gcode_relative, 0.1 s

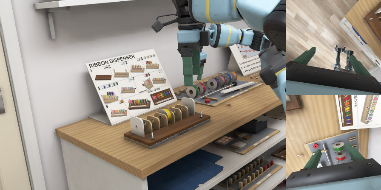R 532 -467 143, 17 -10 -98, 85 -48 20, 80. L 393 284 320, 0 0 -100, 0 -100 0, 110. Base. Camera 240 1131 523, 32 -91 -28, -95 -30 -8

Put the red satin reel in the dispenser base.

T1 G91 G1 X-3.2 Y-22.1 Z-5.5
